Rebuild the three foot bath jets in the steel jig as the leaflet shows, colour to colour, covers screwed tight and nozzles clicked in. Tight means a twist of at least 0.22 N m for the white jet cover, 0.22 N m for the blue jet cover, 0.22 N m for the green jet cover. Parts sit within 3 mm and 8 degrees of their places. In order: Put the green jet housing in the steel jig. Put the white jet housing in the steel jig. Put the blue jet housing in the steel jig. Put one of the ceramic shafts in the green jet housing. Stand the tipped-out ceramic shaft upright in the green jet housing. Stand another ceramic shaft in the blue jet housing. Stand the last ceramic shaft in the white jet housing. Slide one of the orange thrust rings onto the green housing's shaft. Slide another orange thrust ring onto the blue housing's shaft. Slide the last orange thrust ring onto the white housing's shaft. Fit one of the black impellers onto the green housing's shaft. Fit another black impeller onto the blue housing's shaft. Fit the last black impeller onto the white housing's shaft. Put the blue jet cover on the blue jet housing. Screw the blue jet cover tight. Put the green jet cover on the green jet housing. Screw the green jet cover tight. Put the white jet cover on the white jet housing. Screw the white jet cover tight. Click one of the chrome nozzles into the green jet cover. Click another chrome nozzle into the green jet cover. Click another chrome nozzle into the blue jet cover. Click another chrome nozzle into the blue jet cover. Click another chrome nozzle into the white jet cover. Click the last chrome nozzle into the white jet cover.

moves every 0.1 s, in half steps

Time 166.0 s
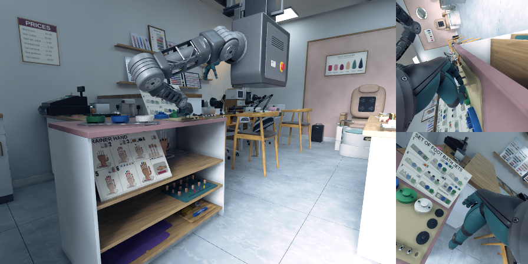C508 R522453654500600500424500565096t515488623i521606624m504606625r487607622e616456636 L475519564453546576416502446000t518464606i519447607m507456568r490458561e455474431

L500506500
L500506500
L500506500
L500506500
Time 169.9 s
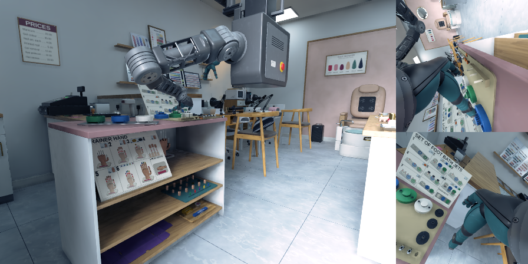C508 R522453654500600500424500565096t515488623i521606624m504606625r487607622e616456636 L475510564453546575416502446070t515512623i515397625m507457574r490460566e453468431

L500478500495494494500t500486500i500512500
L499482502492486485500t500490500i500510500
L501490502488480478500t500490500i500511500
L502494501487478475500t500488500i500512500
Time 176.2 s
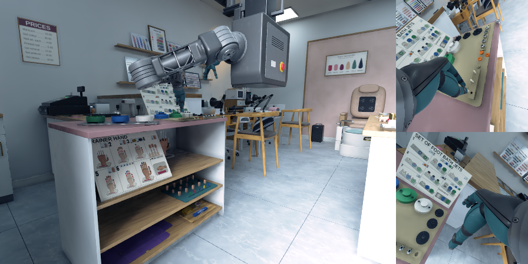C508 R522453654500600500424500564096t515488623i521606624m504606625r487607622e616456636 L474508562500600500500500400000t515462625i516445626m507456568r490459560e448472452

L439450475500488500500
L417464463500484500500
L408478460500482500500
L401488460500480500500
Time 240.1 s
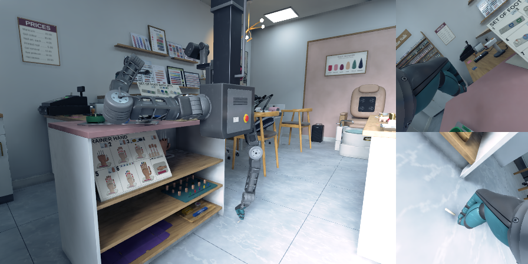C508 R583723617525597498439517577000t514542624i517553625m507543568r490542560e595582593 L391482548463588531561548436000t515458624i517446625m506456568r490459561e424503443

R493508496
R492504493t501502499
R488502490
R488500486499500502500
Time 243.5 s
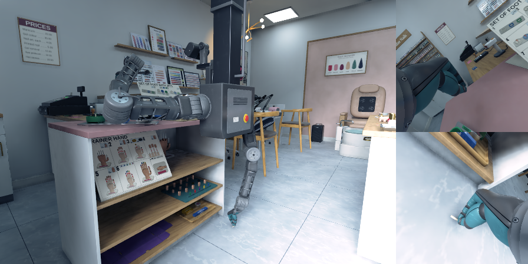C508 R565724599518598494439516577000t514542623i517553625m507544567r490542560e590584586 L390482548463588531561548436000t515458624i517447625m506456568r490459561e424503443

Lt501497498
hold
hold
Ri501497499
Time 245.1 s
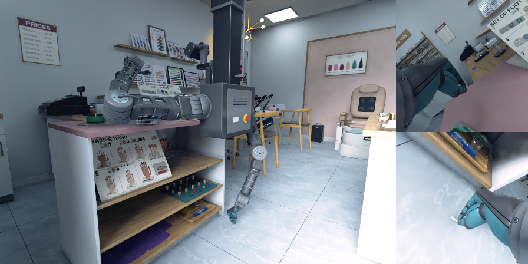C508 R564718597517598494434516573000t514541623i517553625m507543568r490542560e600581584 L390482548463588531561548436000t515459623i517447625m506456568r490459561e424503443

hold
Rt501501500i500501500
Rt501490503i499514503m500500501
Rt500472504i498529504m500500502r500499502
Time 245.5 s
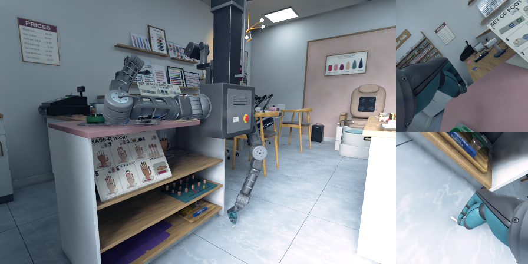C508 R564718597517598494434516573000t515540624i516556626m507543568r490542560e600581584 L390482548463588531561548436000t515459623i517447625m506456568r490459561e424503443

Rt501460502i498542500m500501504r500499504
Rt501460498i500540495r500499505
Rt501472496m500500502
Rt500483496m499499503
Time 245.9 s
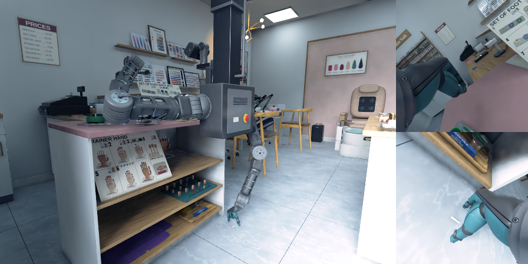C508 R564718597517598494434516573061t516496625i515600626m507544572r490540565e600581584 L390482548463588531561548436000t515459623i517447625m506456568r490459561e424503443

Ri500506498
Rm500500502
Rt500514501i500488501
Rt500517499
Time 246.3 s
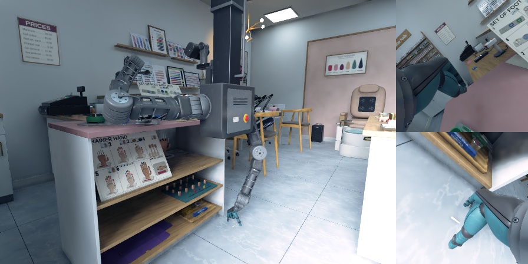C508 R564718597517598494434516573067t515491623i515601625m506543575r490540566e600581584 L390482548463588531561548436000t515459623i517447625m506456568r490459561e424503443

Rt500516496i500488499
Rt500511490i500491490
Rt500511485i500489483
Rt501511487i501490484
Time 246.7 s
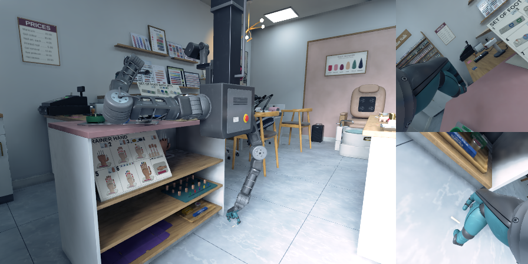C508 R564718597517598494434516573040t516509617i515585620m506544575r490540566e600581584 L390482548463588531561548436000t515459623i517447625m506456568r490459561e424503443

Rt501513492i501490491
Rt501510497i501489498
Rt501512499i501488500
Ri502488500
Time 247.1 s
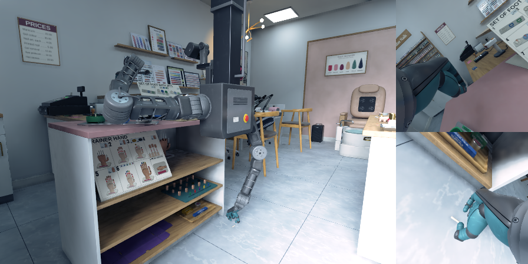C508 R564718597517598494434516573019t517523607i517571608m506544575r490540566e600581584 L390482548463588531561548436000t515459623i517447625m506456568r490459561e424503443

hold
Ri501494500
Rt500504500i500496500
Rt500499500i500498499
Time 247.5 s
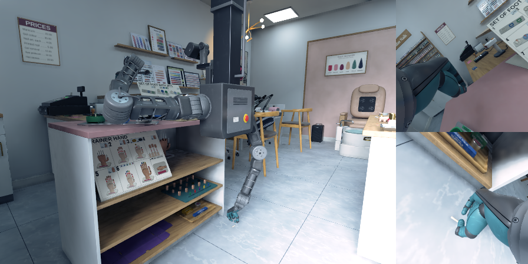C508 R564718597517598494434516573006t518531607i518560608m506544575r490540566e600581584 L390482548463588531561548436000t515459623i517447625m506456568r490459561e424503443

Rt500499499i501496498m500500497r500500498
Rt500503500i500499500m499500500r500500501
Rt500504500r500500501
Rt500504500m500500501
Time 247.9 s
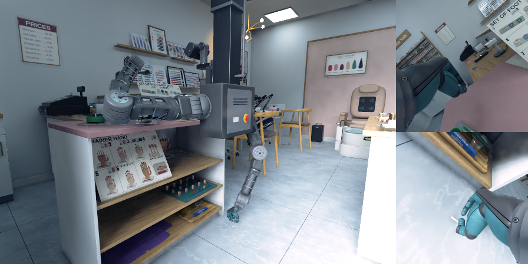C508 R564718597517598494434516573002t518533607i519558608m506543574r490540566e600581584 L390482548463588531561548436000t515459623i517447625m506456568r490459561e424503443

Rt500500499i500499499r500500499
Rt500501500i500501500r500499500
hold
Ri500501500
hold
Rr500501500
hold
R500504500498500499500
R500512500497500497500
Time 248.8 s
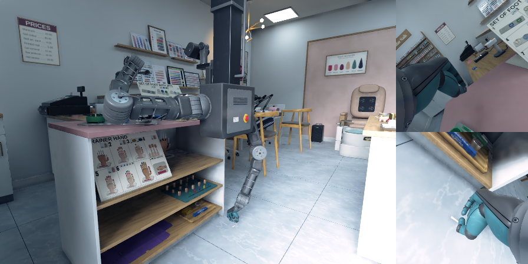C508 R564719597517598494434516573001t518535607i519559607m506543574r490540566e599581584 L390482548463588531561548436000t515459623i517447625m506456568r490459561e424503443

R498520501495500494500
R498526501492500493500
R498526499490500493500
R499520502493500494500
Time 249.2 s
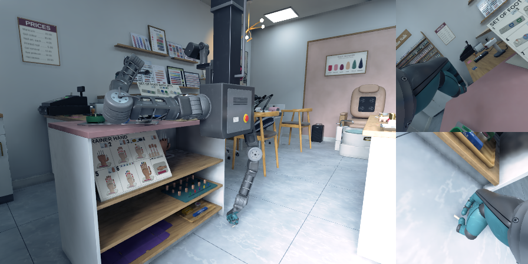C508 R564724597522597488435523572001t518535607i519559607m506543574r490540566e592584585 L390482548463588531561548436000t515459623i517447625m506456568r490459561e424503443

R501512502
hold
R502502499
hold
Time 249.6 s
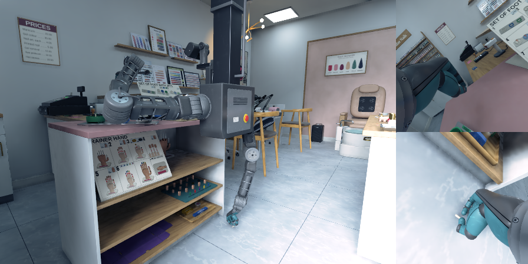C508 R564725597523597487435525572001t518535607i519559607m506543574r490540566e588585586 L390482548463588531561548436000t515459623i517447625m506456568r490459561e424503443

hold
R498500501
hold
hold
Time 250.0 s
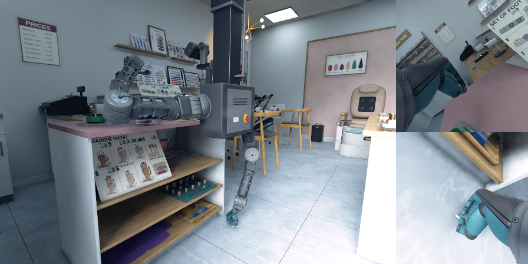C508 R564725597523597488435525572001t518535607i519559607m506543574r490540566e588585586 L390482548463588531561548436000t515459623i517447625m506456568r490459561e424503443

hold
hold
R500502500
R499506502
R499508502
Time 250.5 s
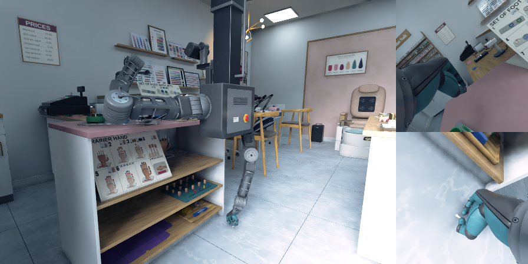C508 R564726597523597488435525572001t518535607i519559607m506543574r490540566e586585587 L390482548463588531561548436000t515459623i517447625m506456568r490459561e424503443

R499508502
R500508500
R501508498
R501510498
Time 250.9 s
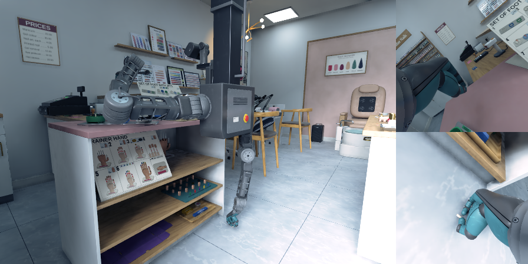C508 R564728597523597488435525572001t518535607i519559607m506543574r490540566e580586587 L390482548463588531561548436000t515459623i517447625m506456568r490459561e424503443

R500508500
R502504501e468502497
hold
Ri499504503
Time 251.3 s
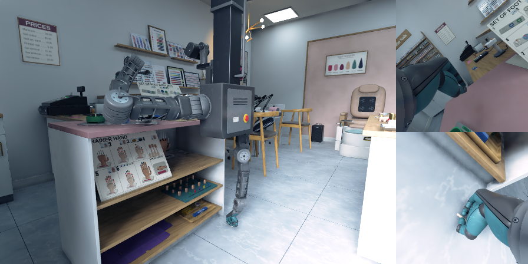C508 R564728598522597488435523572000t518535607i519555605m506543574r490540566e573586587 L390482548463588531561548436000t515459623i517447625m506456568r490459561e424503443

Ri499504504
Ri499505504
hold
Ri498507505
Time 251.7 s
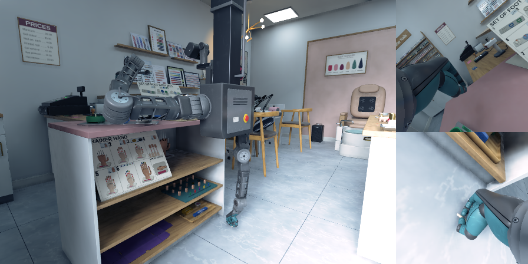C508 R564728598522597489435523572000t518535607i519555605m506543574r490540566e573586587 L390482548463588531561548436000t515459623i517447625m506456568r490459561e424503443

hold
Ri498508506
hold
Ri498509505
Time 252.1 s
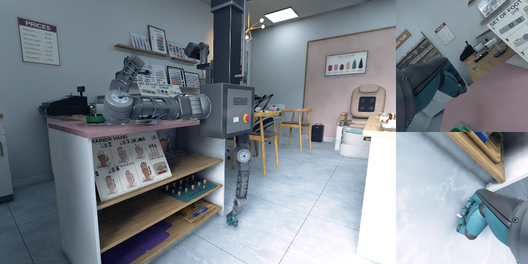C508 R564728598521597489435523572000t518535607i519556607m506543574r490540566e573586587 L390482548463588531561548436000t515459623i517447625m506456568r490459561e424503443

hold
Ri498510505
hold
Rt500505500i499501504
Ri500498502
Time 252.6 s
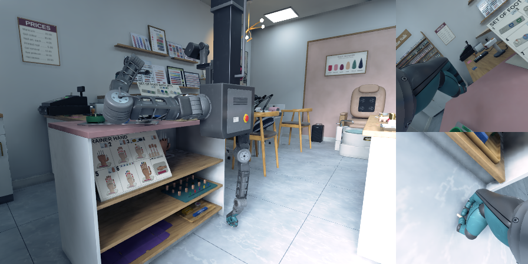C508 R564728598521597489434523572000t518537607i519555607m506543574r490540566e573586587 L390482548463588531561548436000t515459623i517447625m506456568r490459561e424503443

Rt500505500i500497501
Rt500500499i500501500
Rt500504497i500500499m500500499r500500498
Rm500500497r500500497
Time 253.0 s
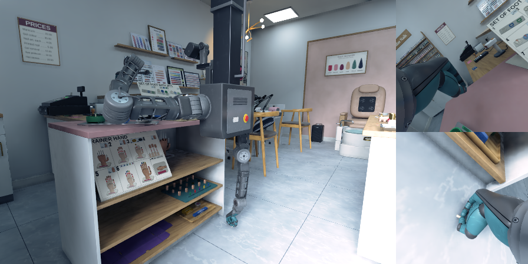C508 R563728599522597489435523572000t517538607i519553605m506543573r490541565e573587587 L390482548463588531561548436000t515459623i517447625m506456568r490459561e424503443

Ri500500501
Rm500500497r500500497
Rm500500497r500500497
R507502492m500500497
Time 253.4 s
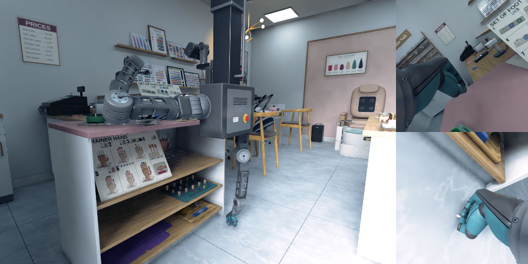C508 R563728599522597488435523572000t517538606i519553605m507544569r490541561e572587587 L390482548463588531561548436000t515459623i517447625m506456568r490459561e424503443

Rm500500497r500501498
hold
R504502493497500497500e520500504
R501498496e539498508
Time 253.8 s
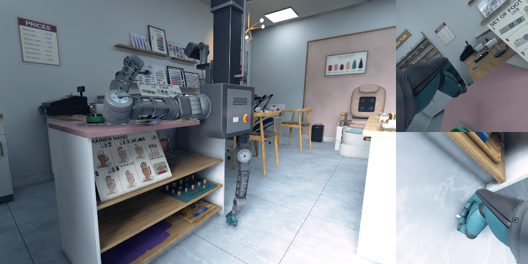C508 R563728599522597488435524572000t517538606i519552605m507544567r490542560e574586587 L390482548463588531561548436000t515459623i517447625m506456568r490459561e424503443

R501496496e541496504
R501494496i500500501m500501499r500500499 Lt500497499
R499490496i500499500
R500486500
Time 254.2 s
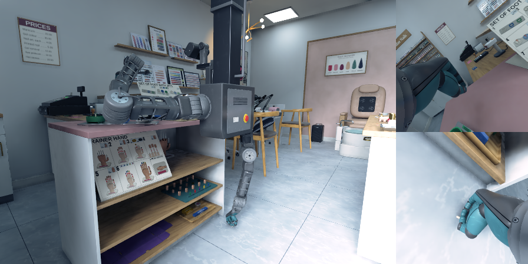C508 R563726598523596487435525572000t517540605i519553606m507545566r490542559e583586587 L390482548463588531561548436000t515459623i517447625m506456568r490459561e424503443

R501484502t501502499
R501484502i500499500
R500484500
R500484500
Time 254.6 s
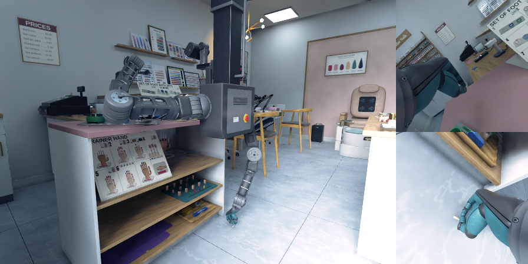C508 R563723598523596487435525572000t518540605i519553606m507545566r490542559e592584585 L390482548463588531561548436000t515459623i517447625m506456568r490459561e424503443

R500484500t500501500
R499486502m500499501
R499492502r500500501
Ri500499500
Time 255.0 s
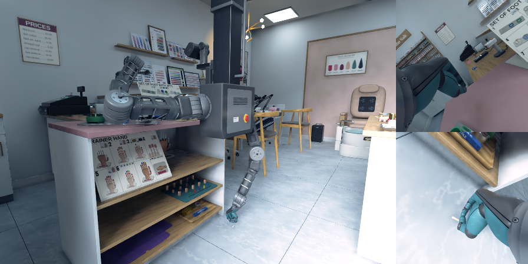C508 R564721598523596487435525572000t518540606i519553607m507544567r490542560e597582584 L390482548463588531561548436000t515459623i517447625m506456568r490459561e424503443

Rm500500501
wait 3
Rt500502499
hold
hold
R500506500502496501500t500501499i500499500m500500501r500500501
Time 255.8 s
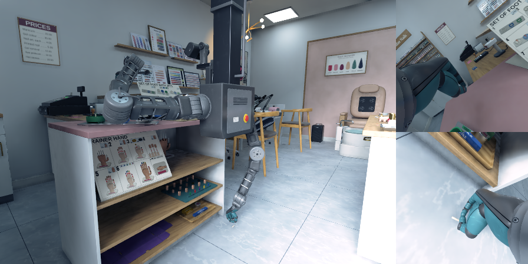C508 R563721598523596487435525572000t517540606i519553607m507544568r490542560e597582584 L390482548463588531561548436000t515459623i517447625m506456568r490459561e424503443

R502512499502492501500t500498500i499503501m500500502r500499503
R503518497503486503500t500494501i499507501m500498504r500499505
R501522498503482505500t500494501i499507501m500498504r500499505
R500518500501486502500m500499503
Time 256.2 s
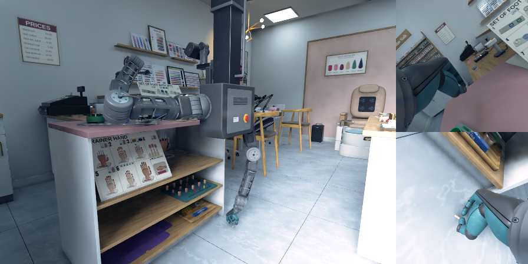C508 R564725598522597492427522564000t517535607i518559608m507542572r490540565e590584587 L390482548463588531561548436000t515459623i517447625m506456568r490459561e424503443

R501510502502492501500t500498500i500502500
R502506501m500501501
hold
Rm499501501
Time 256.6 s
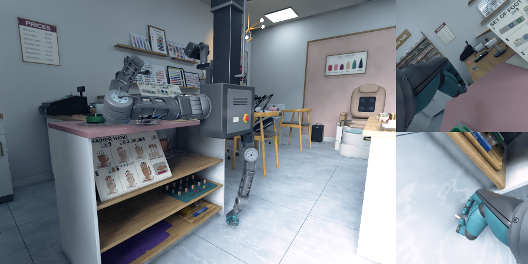C508 R564726598522597493425521563003t517534606i518560608m507543573r490540566e586585588 L390482548463588531561548436000t515459623i517447625m506456568r490459561e424503443

Rm499501501
hold
hold
Lt501496499
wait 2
R501502498
R501504498499498502500
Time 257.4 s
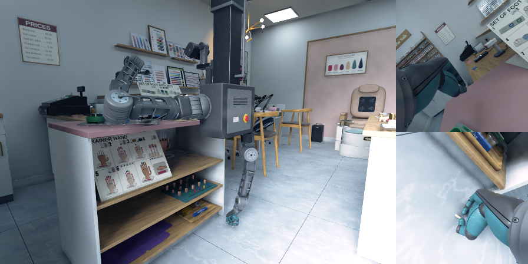C508 R564726598522597493425522563003t517534607i518560608m506543574r490540566e585585588 L390482548463588531561548436000t515459624i517447625m506456568r490459561e424503443

R499506498
R501508498502500501500
R501508498502500501500
R498504501e441504488
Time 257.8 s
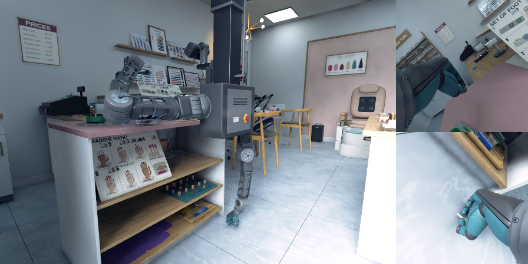C508 R564728597521598494425520563003t517534607i518560608m506543574r490540566e577586587 L390482548463588531561548436000t515459624i517447625m506456568r490459561e424503443

Re461502492
R499500504
hold
hold
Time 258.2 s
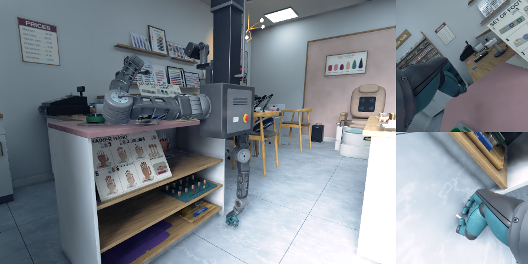C508 R564728598521598494425520563003t517534607i518560608m506543574r490540566e572586587 L390482548463588531561548436000t515459624i517447625m506456568r490459561e424503443

hold
hold
hold
hold
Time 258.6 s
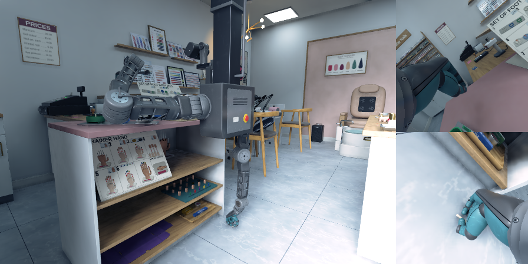C508 R564728598521598494425520563003t517534607i518560608m506543574r490540566e572586587 L390482548463588531561548436000t515459624i517447625m506456568r490459561e424503443

Lt500497499
hold
Rt500501502
Lt501497499
hold
Rt500501502
Rt500501502
Rt500501502
Rt500501502
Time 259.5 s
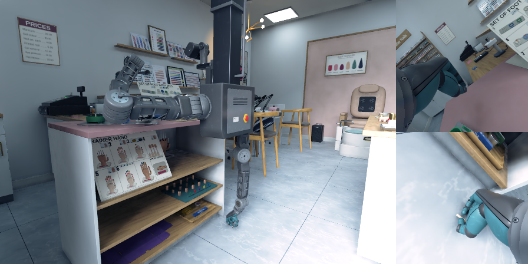C508 R564728598521598494425520563001t517535611i518560608m506543574r490540566e572586587 L390482548463588531561548436000t515459624i517447625m506456568r490459561e424503443

Rt500501502
Rt500501502
Rt500501502
Rt500501502
hold
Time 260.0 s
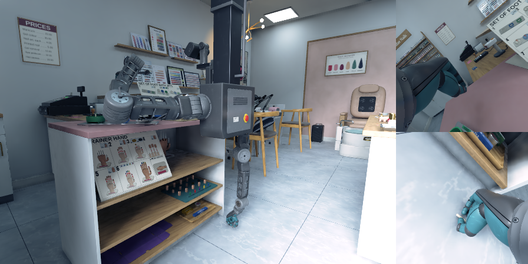C508 R564728598521598494425520563000t518537612i518560608m506543574r490540566e572586587 L391482548464588531561548436000t515459624i517447625m506456568r490459561e424503443

Rt500500501
Ri501499501
hold
hold
Ri500499500
hold
Ri501499500
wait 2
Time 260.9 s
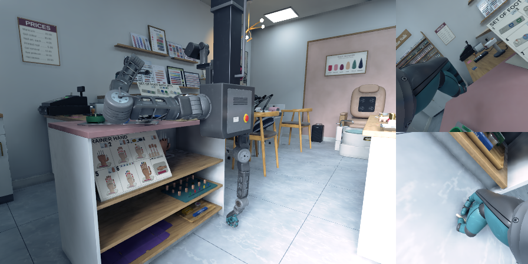C508 R564728598521598494425520563000t518537612i520558608m506543574r490540566e572586587 L391482548464588531561548436000t515459624i517447625m506456568r490459561e424503443

Rt500500501
Ri500499500
hold
hold
Ri500499500
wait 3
Ri500499500
hold
hold
Rt500500501
Rt500500501
Rt500500501
Rt500500501
Rt500500501
Rt500500501i500499500
Rt500500501
Rt500500501i500499500
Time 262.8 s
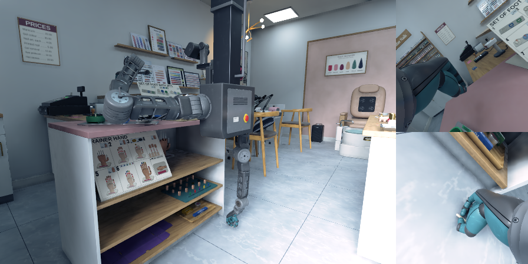C508 R564728598521598494425520562000t518537612i520556608m506543574r490540566e572586587 L391482548463588531561548436000t515459624i517447625m506456568r490459561e424503443

Rt500500501i500499500
Rt500500501i500499500
Rt500500501i500499500
Rt500499500i500499500
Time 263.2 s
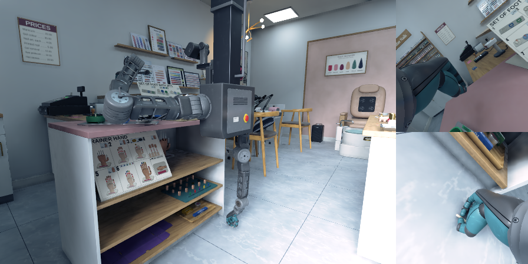C508 R564728598521598494425520562000t518537612i520555609m506543574r490540566e572586587 L391482548463588531561548436000t515459624i517447625m506456568r490459561e424503443

Rt500500501i500499500
Rt500500501i500499500
Rt500501500i500499500
Ri500499500
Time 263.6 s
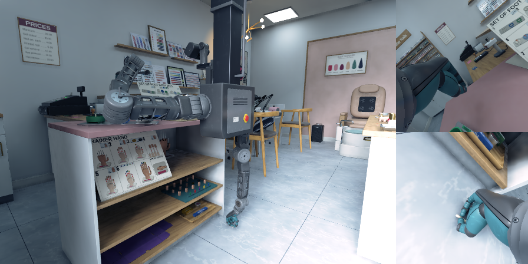C508 R564728598521598494425520562000t518537612i520554609m506543574r490540566e572586587 L390482548463588531561548436000t515459624i517447625m506456568r490459561e424503443

hold
Ri500499500
Rt499501501
Ri500499500
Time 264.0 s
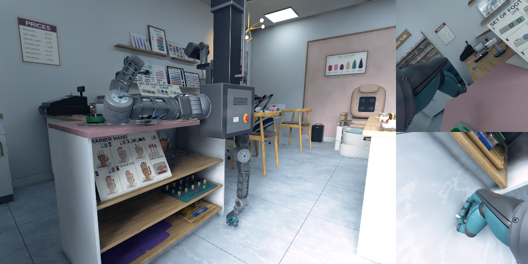C508 R564728598521598494425520563000t517536612i520553609m506543574r490540566e572586587 L390482548463588531561548436000t515459624i517447625m506456568r490459561e424503443

hold
hold
hold
hold
Ri500499500
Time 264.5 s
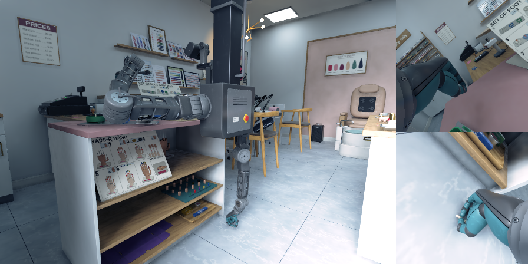C508 R564728598521598494425520563000t517537612i520553609m506543574r490540566e572586587 L390482548463588531561548436000t515459624i517447625m506456568r490459561e424503443

Rt500501501
hold
hold
Ri501497500
hold
